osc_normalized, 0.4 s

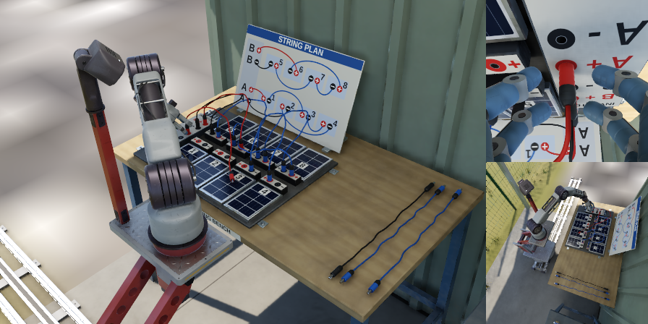R 712 593 89, 58 -4 -82, 7 100 0, 43, tips 18 -29 147, 18 30 147, -18 23 146, -18 -23 146. Camera -415 -1007 1267, 55 60 -58, 71 -70 -6

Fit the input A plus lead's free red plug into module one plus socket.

[-0.211, -0.027, 0.209, 0.008, -0.018, 0.126, 0.32, 0.000, 0.000, 0.000, 0.000, 0.000, 0.000, 0.000, 0.000, 0.000, 0.000, 0.000, 0.000]
